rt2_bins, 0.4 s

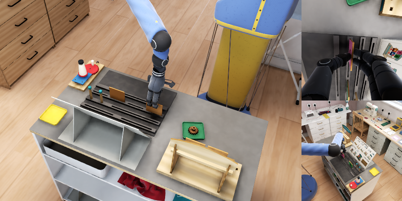R 770 -267 949, 13 0 -99, 99 4 13, 2, tips 0 -13 177, 15 12 178, -15 12 179. Base. Camera 1704 129 2095, -61 -27 -74, -44 90 3

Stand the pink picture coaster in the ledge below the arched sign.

0 128 128 136 128 128 128 254 128 129 128 128 129 128 128 126 128 128 128 128
